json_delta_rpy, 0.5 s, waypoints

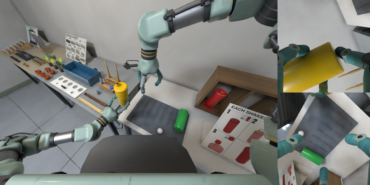R 449 -40 1119, 0 -2 -100, 91 -41 1, 84, tips 0 -50 147, 44 25 146, -43 25 146. L 447 91 975, 80 -61 -2, -2 0 -100, 55, tips 0 31 146, 32 -18 145, -33 -20 146. Base. Head 0 48. Camera 104 2 1444, 67 0 -75, 0 -100 0

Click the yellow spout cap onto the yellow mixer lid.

{"right": {"position": {"x": 0.2, "y": 0.2, "z": 0.0}, "thumb": {"thumb_x": 0.0, "thumb_y": -0.4, "thumb_z": -0.4}, "index": {"index_x": -0.4, "index_y": -0.1, "index_z": 0.0}, "middle": {"middle_x": -0.2, "middle_y": 0.0, "middle_z": -0.1}}, "left": {"position": {"x": 0.2, "y": 0.4, "z": -0.1}, "grip": 0.29, "thumb": {"thumb_x": -1.0, "thumb_y": -6.2, "thumb_z": -1.8}, "index": {"index_x": -31.2, "index_y": 6.9, "index_z": -11.6}, "middle": {"middle_x": 34.2, "middle_y": 8.5, "middle_z": -13.7}}, "base": {"forward": -5.6, "left": -21.6, "turn_left": -6.1}, "head": {"pan": 0.1, "tilt": 0.0}}
